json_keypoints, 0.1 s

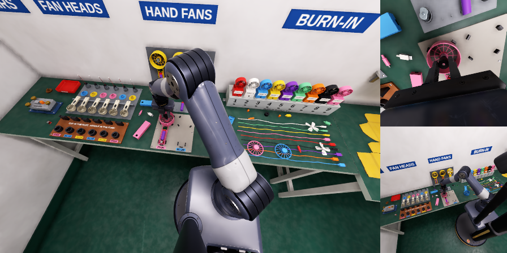R 453 357 61, 0 0 -100, -1 -100 0, 25. Base. Camera 7 163 743, 49 6 -87, 11 -99 0
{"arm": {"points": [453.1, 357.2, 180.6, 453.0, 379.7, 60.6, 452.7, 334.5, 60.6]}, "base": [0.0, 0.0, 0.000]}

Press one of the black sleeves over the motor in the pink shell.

{"arm": {"points": [453.0, 354.9, 180.7, 453.0, 374.9, 60.7, 452.7, 335.0, 60.7]}, "base": [0.1, 0.0, 0.000]}
